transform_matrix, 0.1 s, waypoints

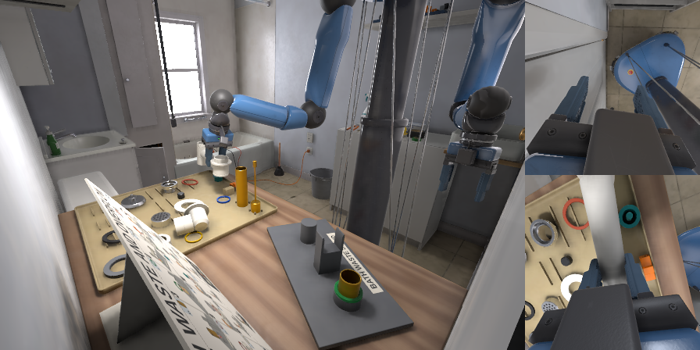R 270 -584 965, -12 -27 -96, -75 66 -9, 37. L 308 154 971, 11 -3 -99, -64 -77 -5, 70. Base. Camera 1018 -164 1268, -88 -28 -39, -30 95 -1
right matrix: -0.656 -0.745 -0.123 0.270 -0.701 0.661 -0.267 -0.584 0.280 -0.089 -0.956 0.965; gripper: 0.037
left matrix: 0.760 -0.639 0.115 0.308 -0.641 -0.767 -0.027 0.154 0.105 -0.053 -0.993 0.971; gripper: 0.070
base: 0.000 0.000 0.000

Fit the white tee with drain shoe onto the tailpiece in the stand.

right matrix: -0.527 -0.849 -0.040 0.288 -0.796 0.509 -0.327 -0.564 0.298 -0.141 -0.944 1.011; gripper: 0.000
left matrix: 0.760 -0.640 0.115 0.309 -0.641 -0.767 -0.027 0.154 0.106 -0.053 -0.993 0.971
base: -0.001 0.000 0.000
